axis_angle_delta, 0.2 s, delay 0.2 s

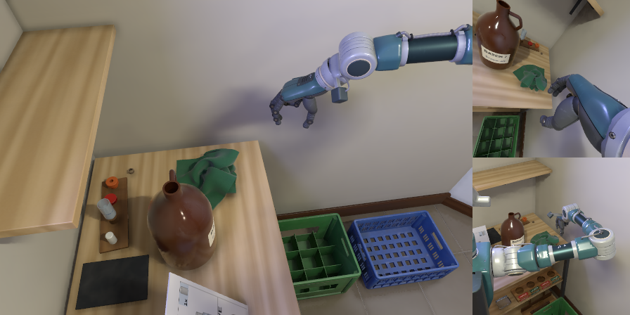R 440 -448 1057, -1 1 -100, 100 1 -1, 54, tips 15 13 124, 23 81 126, 6 82 125, -10 40 66, -21 39 60. Base. Camera 392 141 1620, 20 -60 -78, -95 -31 -1

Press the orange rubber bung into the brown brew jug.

position: 0.0 0.1 0.0; rotation: -0.36 -0.93 0.02 0.1; gripper: 5.4; thumb: 0.0 0.0 0.0; index: 0.0 0.0 0.0; middle: 0.0 0.0 0.0; little: 0.1 0.0 0.0
base: 3.7 -5.2 7.8
